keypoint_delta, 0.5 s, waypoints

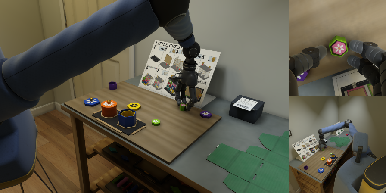R 205 500 991, -1 100 1, -38 -1 93, 37, tips 0 -31 176, 15 29 178, -15 29 178. Base. Camera 545, 1 42 91, 100 -2 0

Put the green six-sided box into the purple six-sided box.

R499500500497500509505500490t500505500i500494500m500493500 B500500500
